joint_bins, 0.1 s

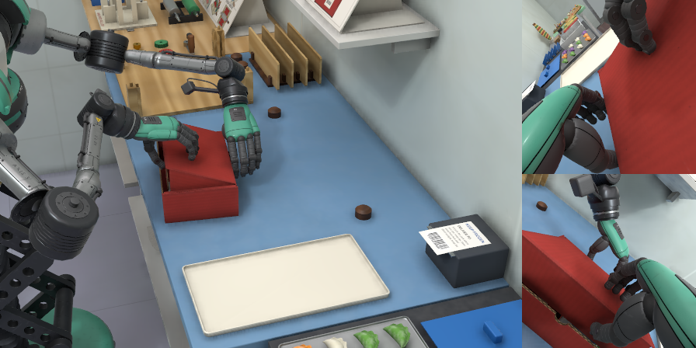R joints 60 46 -76 137 10 -80 74, 435 -35 114, 30 10 -95, 93 20 31, 52, tips 16 13 125, 21 79 125, 4 81 125, -12 75 122, -27 77 109. L joints 67 21 -58 66 93 -67 -59, 570 -1 54, 1 -14 -99, -4 99 -14, 52, tips 15 -14 124, 21 -80 126, 4 -80 125, -13 -81 122, -28 -83 109. Torso joints 225. Base. Camera 389 -1489 975, 13 84 -53, 99 -16 -1

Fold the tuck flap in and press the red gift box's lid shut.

128 128 128 128 128 128 128 99 128 128 128 128 128 128 128 128 128 128 128 128 128 128 128 128 128 128 128 128 128 128 137 128 128 128 128 128 128 128 128 128 128 128 128 128 128 128 128 128 128 128
